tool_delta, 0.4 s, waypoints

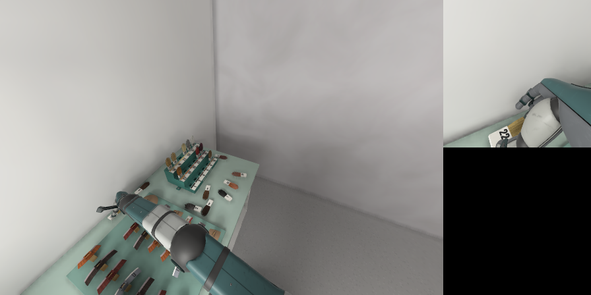R -526 692 376, -59 78 -19, -31 0 95, 41, tips 15 9 124, 15 85 125, 7 44 74. Base. Head 26 39. Camera 731, 0 63 78, 100 0 0

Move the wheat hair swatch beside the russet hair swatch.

R487500517500500500499t500500500i500500500m500500500 B500500500
